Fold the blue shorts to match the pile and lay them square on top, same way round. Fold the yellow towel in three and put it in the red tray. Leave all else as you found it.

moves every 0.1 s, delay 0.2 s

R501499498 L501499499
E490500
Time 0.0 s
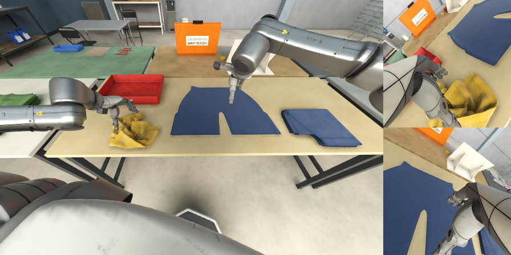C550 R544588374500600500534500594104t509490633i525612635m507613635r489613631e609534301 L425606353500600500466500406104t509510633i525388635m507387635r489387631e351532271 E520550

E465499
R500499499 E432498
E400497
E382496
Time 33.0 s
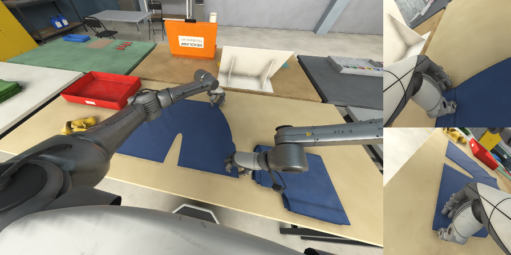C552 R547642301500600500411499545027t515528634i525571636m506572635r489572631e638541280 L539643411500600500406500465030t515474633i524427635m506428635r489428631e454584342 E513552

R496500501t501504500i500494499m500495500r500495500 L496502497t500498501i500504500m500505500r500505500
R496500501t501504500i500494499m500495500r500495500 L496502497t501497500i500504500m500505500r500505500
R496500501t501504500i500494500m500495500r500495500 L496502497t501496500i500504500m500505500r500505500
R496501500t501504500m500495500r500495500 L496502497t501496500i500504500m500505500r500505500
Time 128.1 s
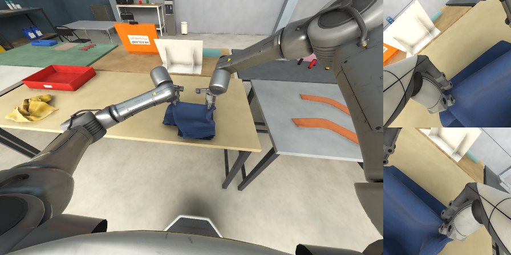C549 R524620399500600500502500600004t516533635i526551635m509554637r488552631e573517325 L476620406500600500481500402003t516465634i525446636m508444637r489447632e404588325 E506549

R502509510t505538484 L501509510t504467486
R502509510t505538484 L501509510t504467486
R501509510t505538484 L502509511t504467486
R501510511t505538484 L502510511t504467486
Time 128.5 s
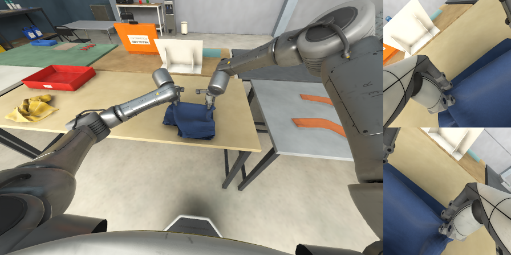C549 R524624403500600500503500600004t516533635i526551635m509554637r488552631e573521326 L476624410500600500481500402003t516465634i525446636m508444637r489447632e406589326 E506549

R502509511t505538484 L502510511t504467486
R503509511t505538484 L501510510t504467486
R502509510t505538484 L502509510t504467486
R502510510t505538484 L502509510t504467486
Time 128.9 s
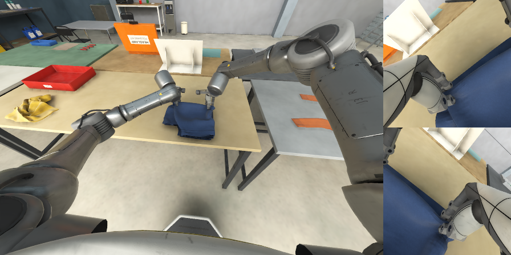C549 R525628408500600500503500600004t516533635i526551635m509554637r488552631e572528327 L477628415500600500481500402003t516465634i525446636m508444637r489447632e409589327 E506549

R502510511t505538485 L501509511t504467486
R502510511t505538485 L501509511t504467486
R502510510t505538484 L502509511t504467486
R502509508t505538484 L501508510t504467486
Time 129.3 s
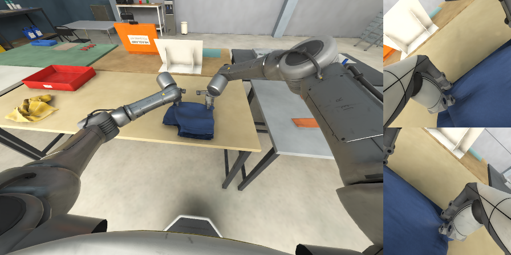C549 R525632414500600500503500600004t516533635i526551635m509554637r488552631e571535329 L477633420500600500481500402003t516464634i525446636m508444637r489447632e413590328 E506549

R502506505t505538484 Lt504467486
Rt505538484 Lt504467486
Rt505539484 Lt504467486
Rt505539484 Lt504467486
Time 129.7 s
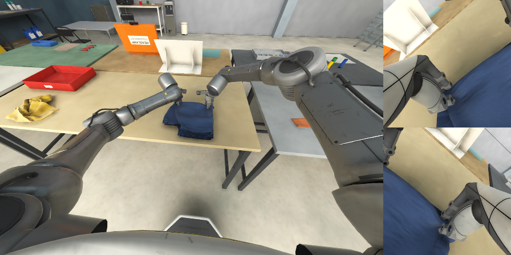C549 R526634417500600500503500600004t515532635i525551635m509554637r488552631e570541331 L478635424500600500481500402003t516464634i525446636m508444637r489447632e417590330 E506549

Rt505539484 Lt504467486
Rt505539484 Lt504467486
Rt505539484 Lt504467486
Rt505539484 Lt504467486
Rt505539484 Lt504467486
Rt505539484 Lt504467486
Rt505539484 Lt504467486
Rt505539484 Lt504467486
Rt505539484 Lt504467486
Rt505539484 Lt504467486
Rt505539484 Lt504467486
Rt505539484 Lt504467486
Rt505539484 Lt504467486
Rt505539484 Lt504467486
Rt505539484 Lt504467486
Rt505539484 Lt504467486
Rt505537486i494484492 Lt504468487i494521490r500501499
R501501500t503528490i497492496m497495495r500503500 L500499500t502477492i497512495m498506496r500496500
R501498500t501510497i500510501m498509498r500515501 L500496500t500494498i499494499m499491499r500490500
R501498500t499497499i500522501m499516500r500519501 Lt499507500i500483500m499486499r500477501
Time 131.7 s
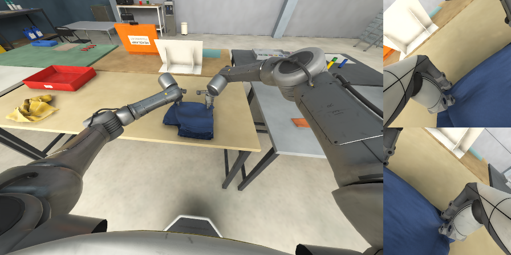C549 R526634417500600500503500600004t515532635i525550634m509554637r488552631e570541331 L478635424500600500481500402003t516464634i526445636m508444637r489447632e417590330 E506549

Rt499493500i500519501m499513500r501516500 Lt498510501i499482500m500487499r500484499
Rt498491500i498519499m498516500r501509499 L500498498t498512501i499483498m499486498r500490499
Rt499493500i499507499m499509499r500505500 Lt498509501i499493499m500493499r500497499
R500499498500501500500t499495500i499502500m500504500r500503500 Lt499506500i500499500m500497500
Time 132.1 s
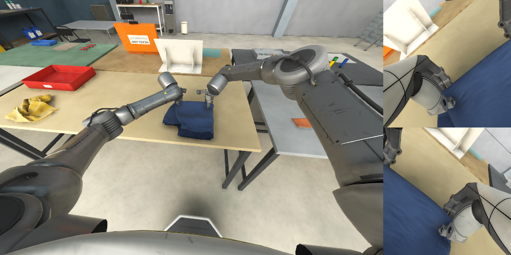C549 R526634417500600500503500600024t515530634i526570636m507569636r489570631e570540329 L478634424500600500481500402024t515470634i525429636m507430636r489428632e417590329 E506549

R500499498
R500499498500500500500m500498500
Rt500499500 Lt500501500m500501500
Rt500501500
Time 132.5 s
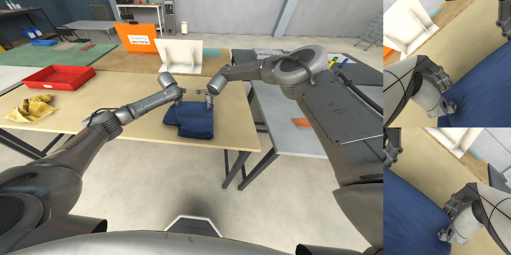C549 R526633417500600500503500600034t514525634i524575636m507575636r489574631e570540329 L478634424500600500481500402034t514476634i525426636m507425635r489426632e417590329 E506549

Lt500500501
Rt500502500 Lt500499501
Rt500502500
Lt500499500
Rt500502500 L500499498t500499500
Lt500499500
Lt500499500
Lt500499500
hold
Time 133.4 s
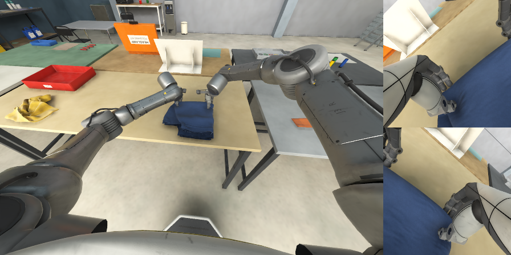C549 R526633417500600500503500600031t515528634i524574636m506574635r489574631e570540329 L477634424500600500481500402030t515473635i525426636m507426635r489426632e416590329 E506549

R501494500 L501493500
R501484503 L501484503
R502477504 L500476505e503484508
R502475501 L499474503500501500500
R504476498 L497475499500502500500
R506476496500499500500 L494476497500502500500
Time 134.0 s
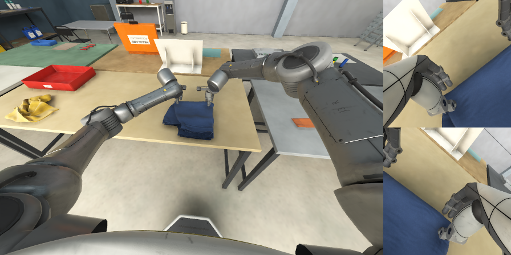C549 R526628418500600500503500600030t515528634i524574636m506574635r489574631e571537329 L478629425500600500481500402030t515472635i525426636m507426635r489426632e416586330 E506549

R508478495 L489477495500502500500
R510478493500499500500 L485478494500503500500
R512479490500499500500 L482479492500503500500
R514479488e515482492 L479480489500503500500
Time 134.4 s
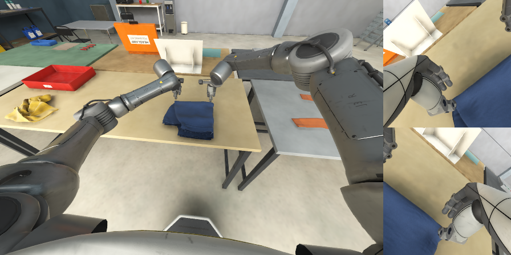C549 R529618417500600500502500600030t515528634i524574636m506574635r489574631e576529327 L474618424500600500478500402030t515472635i525426636m507426635r489426632e411581331 E506549

R512485489 L483484490
R507492493 L491492494
L498498498
hold
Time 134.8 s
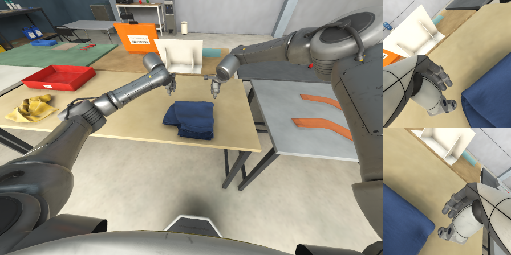C549 R534611414500600500501500600030t515528634i524574636m506574635r489574631e581522325 L467611421500600500475500403030t515472635i525426636m507426635r489426632e404578329 E506549

hold
hold
hold
R500498498 L501498498
